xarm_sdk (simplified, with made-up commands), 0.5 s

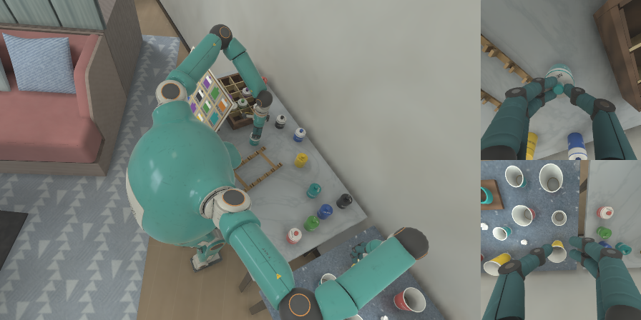R 334 -542 1108, -1 0 -100, 0 100 0, 25, tips 0 -21 145, 12 20 147, -12 20 147. L 407 173 857, -1 0 -100, 56 83 0, 8, tips 0 12 145, 12 -13 146, -12 -14 146. Base. Camera -148 -491 1970, 31 43 -85, 88 -47 9
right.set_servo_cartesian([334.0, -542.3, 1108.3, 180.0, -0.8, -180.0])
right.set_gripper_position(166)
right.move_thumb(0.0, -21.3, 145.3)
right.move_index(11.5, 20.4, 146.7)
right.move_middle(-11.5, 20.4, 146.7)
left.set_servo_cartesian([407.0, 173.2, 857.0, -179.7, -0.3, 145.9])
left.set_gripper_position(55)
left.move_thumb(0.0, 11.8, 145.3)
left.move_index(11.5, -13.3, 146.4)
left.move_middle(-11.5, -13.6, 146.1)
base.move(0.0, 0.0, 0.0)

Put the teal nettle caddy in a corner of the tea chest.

right.set_servo_cartesian([333.9, -542.3, 1108.5, 180.0, -0.8, -180.0])
right.move_thumb(0.0, -21.8, 144.7)
right.move_index(11.5, 20.8, 146.9)
right.move_middle(-11.5, 20.8, 147.0)
left.set_servo_cartesian([424.0, 237.6, 917.2, -179.8, -0.3, 145.9])
left.set_gripper_position(0)
left.move_thumb(0.0, 2.9, 141.3)
left.move_index(11.5, -5.4, 143.5)
left.move_middle(-11.5, -6.6, 143.2)
